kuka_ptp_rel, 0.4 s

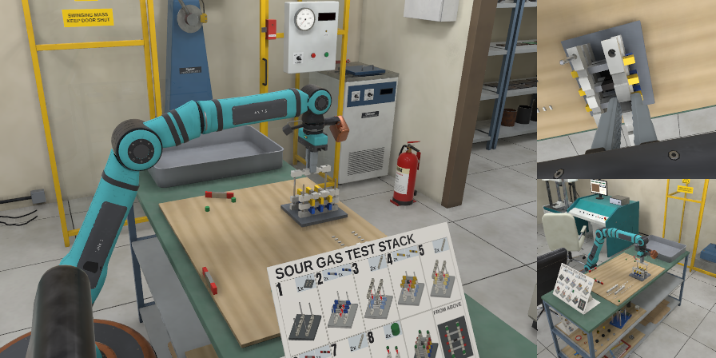R joints -48 21 66 0 93 0, 595 597 163, 0 0 -100, -74 67 0, 13. Base. Camera 1065 -829 758, -37 84 -39, 92 40 1

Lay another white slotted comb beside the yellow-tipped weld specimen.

PTP_REL {A1 -0.01, A2 -0.50, A3 1.67, A4 -0.06, A5 -1.78, A6 -0.49}
GRIP(0.5)
